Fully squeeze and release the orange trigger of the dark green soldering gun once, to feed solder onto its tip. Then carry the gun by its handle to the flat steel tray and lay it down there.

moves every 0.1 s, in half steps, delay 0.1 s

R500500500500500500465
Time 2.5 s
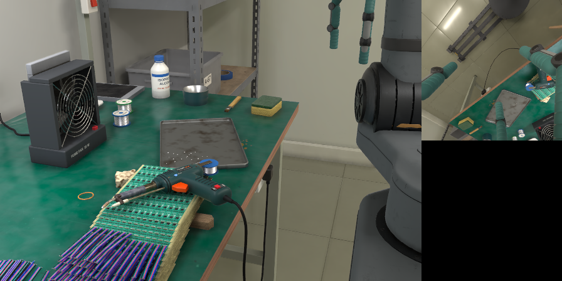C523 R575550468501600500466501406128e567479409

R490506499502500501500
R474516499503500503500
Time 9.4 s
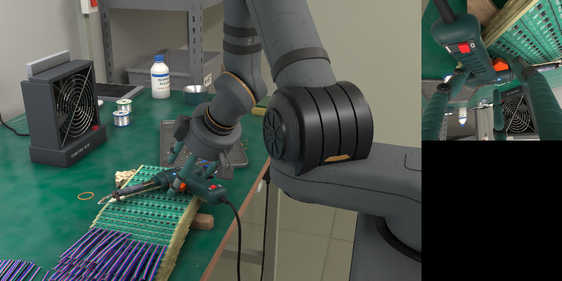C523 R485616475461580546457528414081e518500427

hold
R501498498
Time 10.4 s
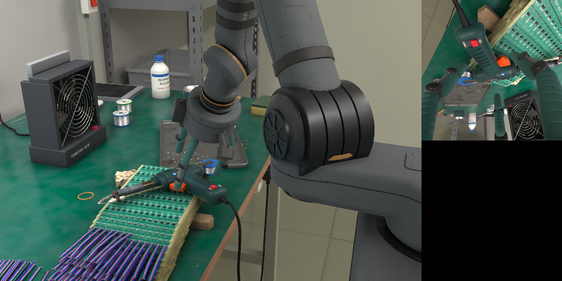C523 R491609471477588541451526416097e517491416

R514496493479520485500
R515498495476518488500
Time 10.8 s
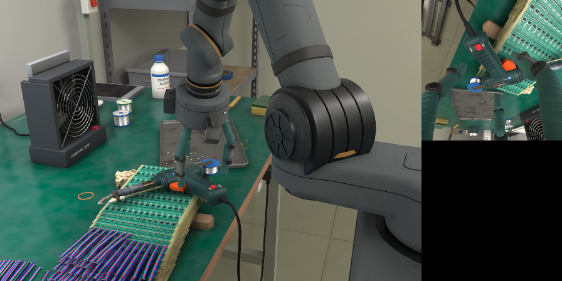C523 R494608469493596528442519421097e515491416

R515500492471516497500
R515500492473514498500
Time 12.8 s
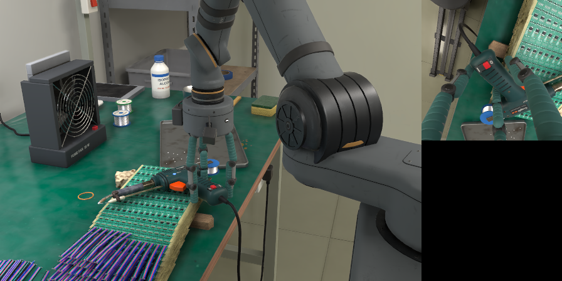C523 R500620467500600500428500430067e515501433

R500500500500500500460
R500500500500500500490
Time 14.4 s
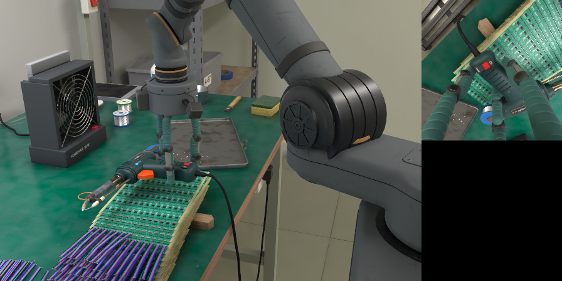C523 R482611473501600500476500403059e508504433

R468498512502466501500
R466500513502466501500
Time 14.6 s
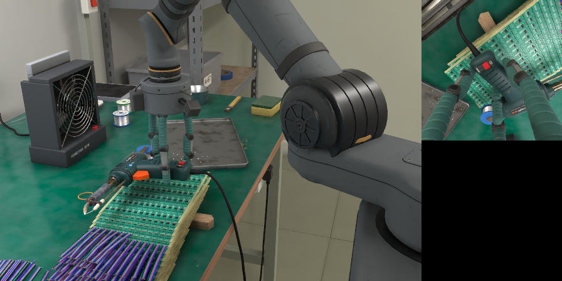C523 R478611474501600500488500401059e506506434

R461500512500466503500
R460498513500468503500
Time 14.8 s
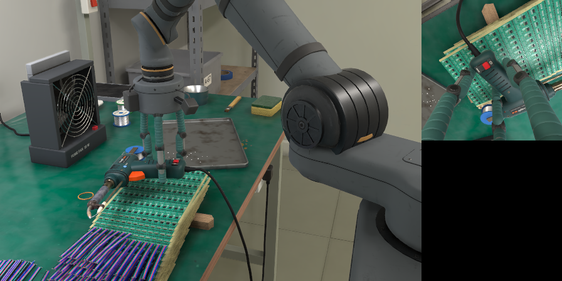C523 R475611476501600500502500400059e504508435

R461498514500470503500
R464498514500476503500
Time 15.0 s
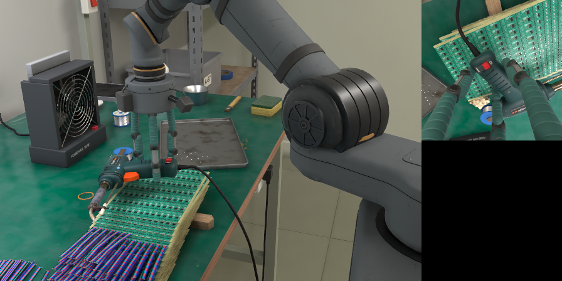C523 R470611477501600500514500401059e502511436

R470498511502484501500
R484498507502492501500
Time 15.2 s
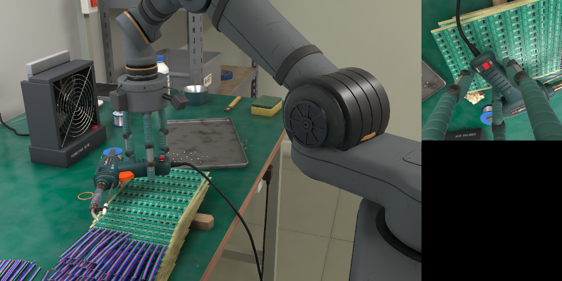C523 R467611478500600500524500403059e500514437

hold
hold
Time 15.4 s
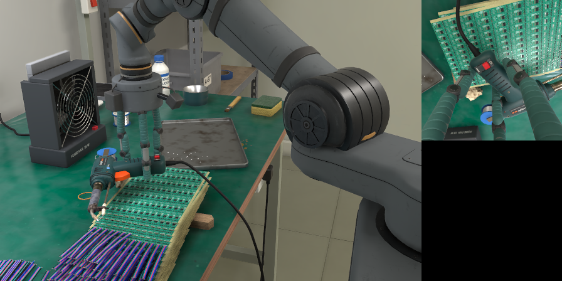C523 R464611479501600500527500404059e499516437

hold
hold
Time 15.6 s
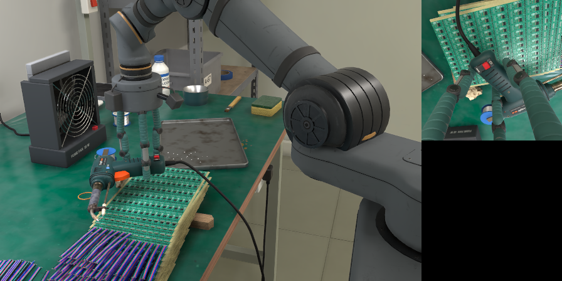C523 R464611479500600501527500404059e499516437

R500498500499500502500
hold
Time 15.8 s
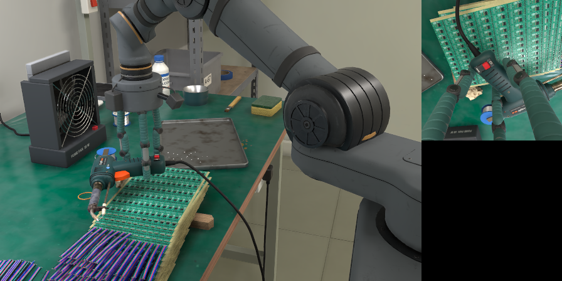C523 R464611479500600500527500404059e499516437

hold
hold
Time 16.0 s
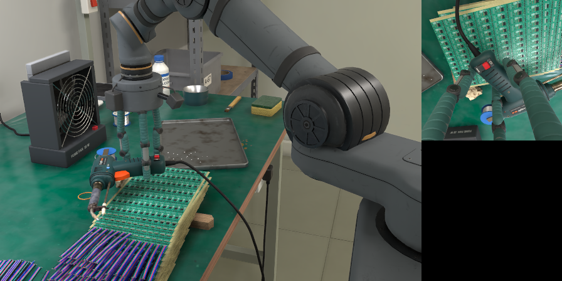C523 R464611479500600500527500404059e499516437

hold
hold
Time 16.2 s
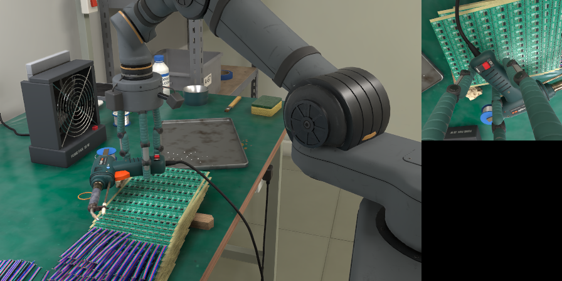C523 R464611479500600500527500404059e499516437

hold
B500499500
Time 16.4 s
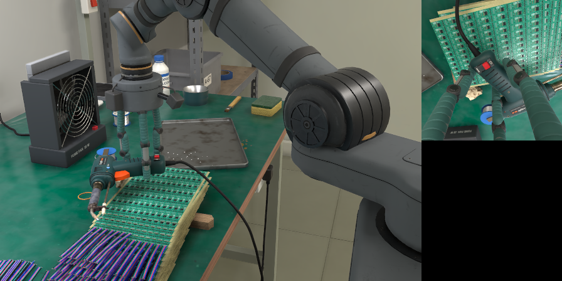C523 R464611479500600500527500404059e499516437

B500495500
B500486500
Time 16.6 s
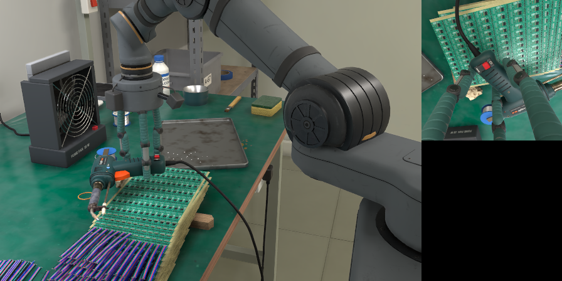C523 R465611479500600500527500404059e499516438

B500476500
R502500504 B500467500
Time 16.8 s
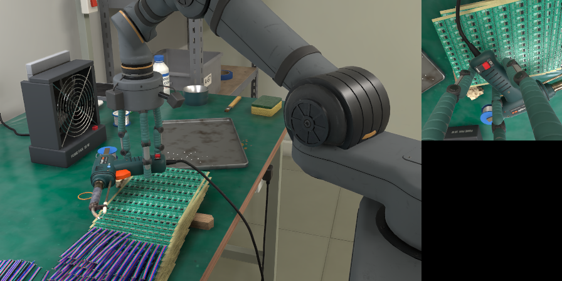C523 R465611481500600500527500404059e500516440

B500458500
B500451500
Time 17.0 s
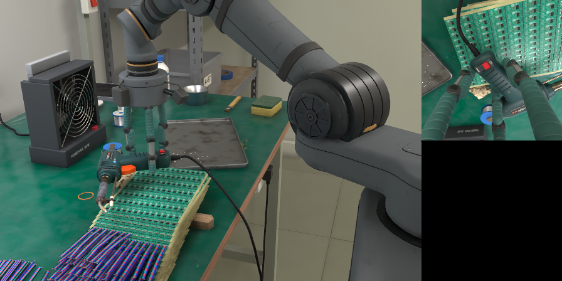C523 R468611488500600500527500404059e502516446

B500445500
B500440500
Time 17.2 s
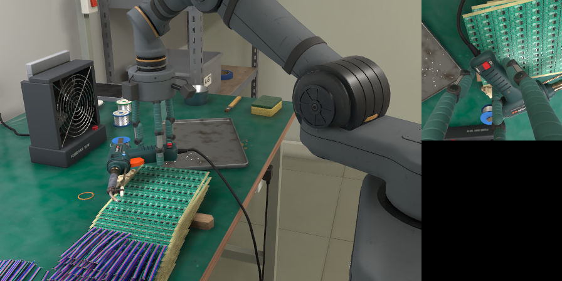C523 R471611498500600500527500404059e506516456

B500436500
B500433500
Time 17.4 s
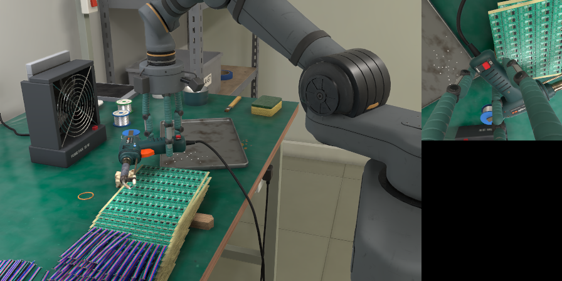C523 R475611510500600500527500404059e510516469

B500432500
B500432500
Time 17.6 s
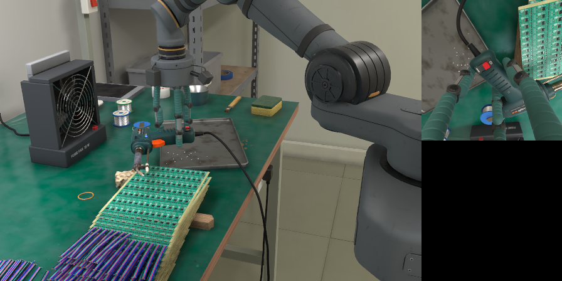C523 R480611524500600500527500404059e515516482

B500433500
B500436500
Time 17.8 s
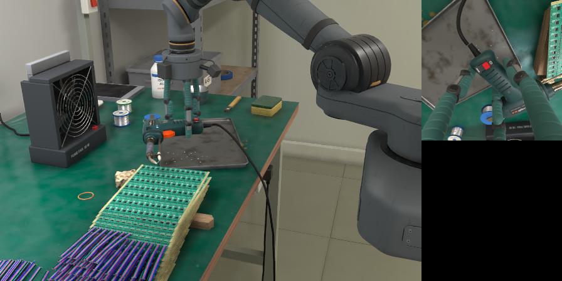C523 R486611539500600500527500404059e520516497

B500440500
B500445500
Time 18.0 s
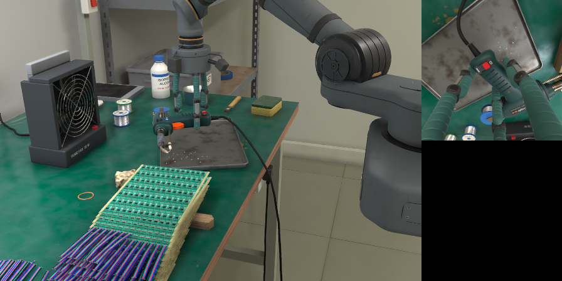C523 R490611552500600500527500404059e525516510

B500452500
B500459500
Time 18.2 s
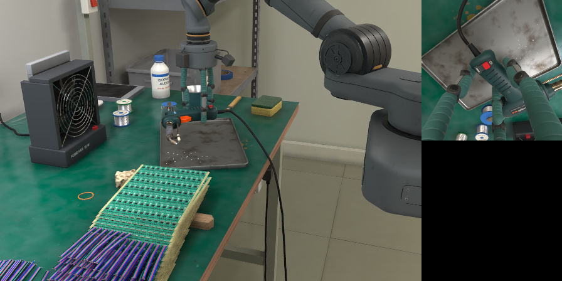C523 R495611564500600500527500404059e529516522

B500467500
B500475500
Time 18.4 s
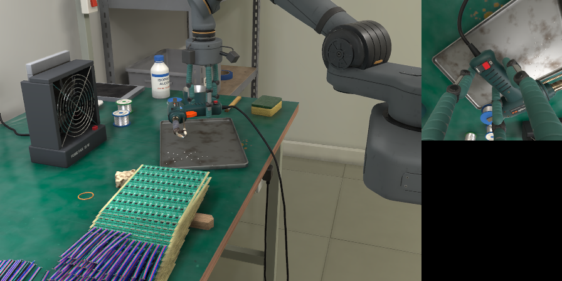C523 R498611573500600500527500404059e532516531

B500485500
hold
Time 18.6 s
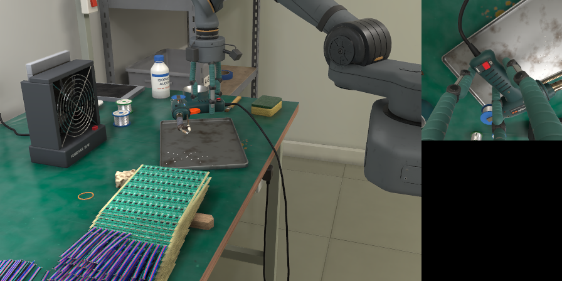C523 R500611579500600500527500404059e534516536

hold
hold
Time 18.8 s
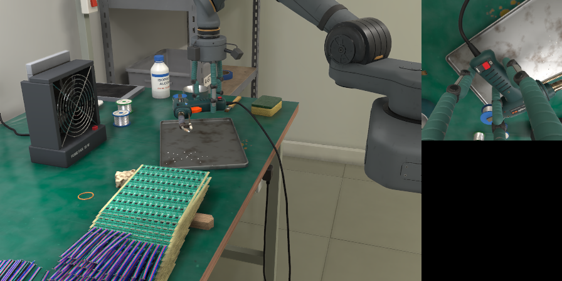C523 R500611580500600500527500404059e535516538

hold
hold
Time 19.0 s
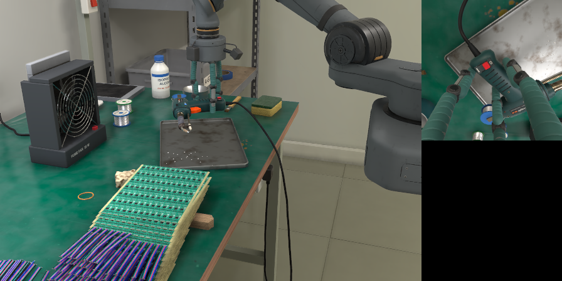C523 R500611579500600500527500404059e535516537

hold
hold
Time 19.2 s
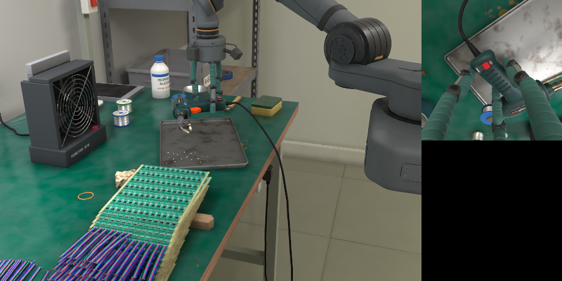C523 R500611579500600500527500404059e535516537

hold
hold
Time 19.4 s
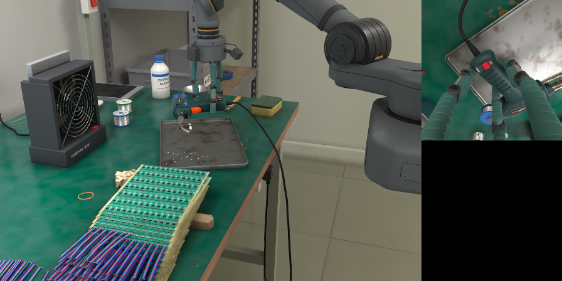C523 R500611579500600500527500404059e535516537

hold
hold
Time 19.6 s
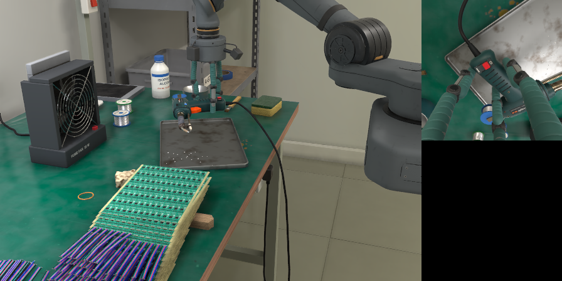C523 R500611579500600500527500404059e535516537

hold
hold
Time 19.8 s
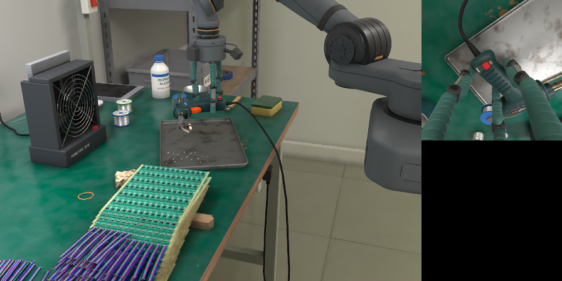C523 R500611579500600500527500404059e535516537

hold
hold
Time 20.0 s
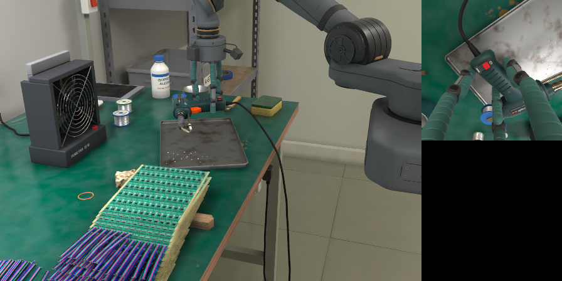C523 R500611579500600500527500404059e535516537

hold
R497514500
R496534499
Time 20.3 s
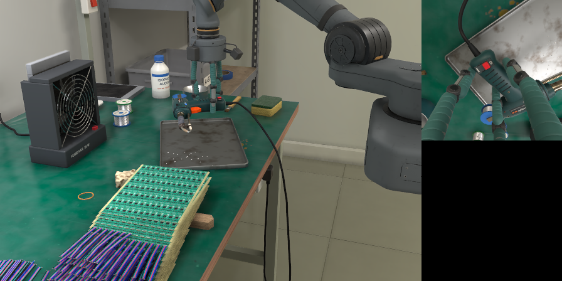C523 R500611579500600500527500404059e535516537

R493554499500502500500
R493564502
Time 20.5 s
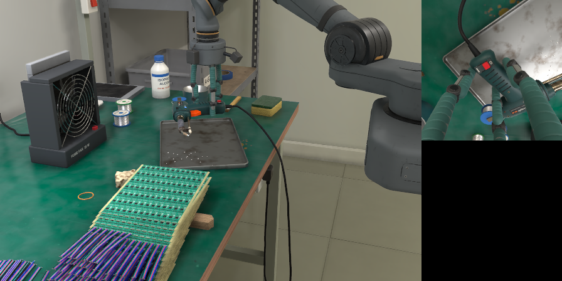C523 R500615579500600500527500404059e534518538

R494560500500502503500
R497548500
